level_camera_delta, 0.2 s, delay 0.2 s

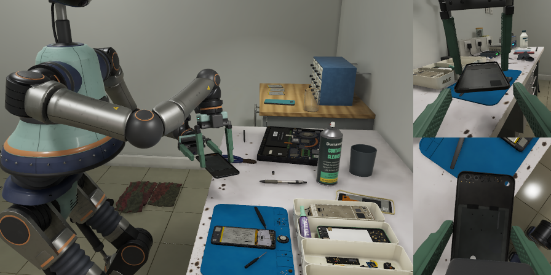R 24 446 1017, 10 97 -22, -93 1 -38, 76. L -9 462 1100, 37 1 -93, -93 -1 -37, 80. Camera 563, 0 35 94, 100 1 0

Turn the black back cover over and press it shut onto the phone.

R500500500500500500494 L512500473500500500500
